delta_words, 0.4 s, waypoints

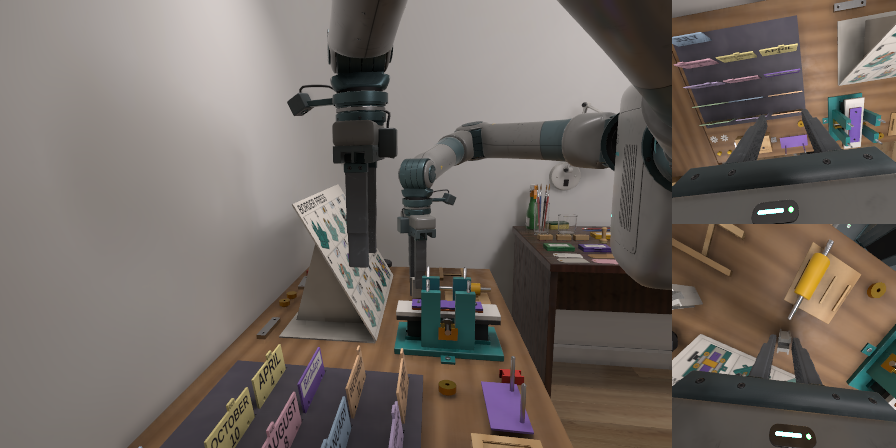R 186 323 996, 0 100 0, 12 0 -99, 30. L 32 135 556, 0 100 0, 22 0 98, 65. Camera 363, -1 17 98, 100 3 0

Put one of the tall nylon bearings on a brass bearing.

R right 0 tipaway 0 close 30 L right 0 tipaway 0
